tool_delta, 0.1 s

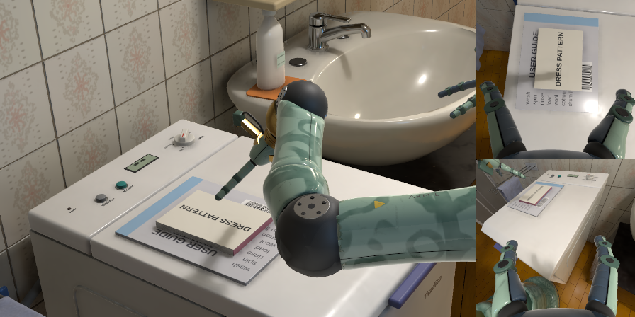R 307 551 1142, -88 47 -1, 4 10 99, 83, tips 0 -50 96, 0 49 97. L -21 586 995, -48 81 33, 57 0 82, 83, tips 0 68 84, 0 -67 86. Camera 701, -2 49 87, 100 5 0

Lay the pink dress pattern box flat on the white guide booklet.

done
